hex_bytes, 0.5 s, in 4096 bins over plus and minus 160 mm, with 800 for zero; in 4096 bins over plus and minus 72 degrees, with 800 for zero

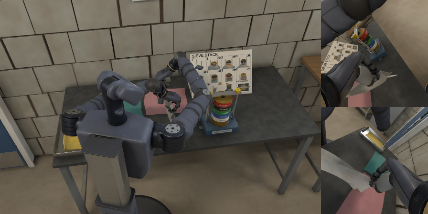R -21 1102 1319, -2 100 0, -98 -2 -20, 0, tips 15 31 123, 18 45 124, 6 43 124, -10 43 56, -22 42 51. L 43 1103 1126, 2 100 1, -98 2 -20, 0, tips 15 -29 124, 19 -45 124, 6 -41 122, -10 -43 56, -22 -42 51. Base. Camera 1324, -2 69 72, 100 3 0

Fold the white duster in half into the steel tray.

7FA812800800800800FFF8008008008008008008008008008008008008008008007F680B803800800800FFF800800800800800800800800800800800800800800800D6C86B907
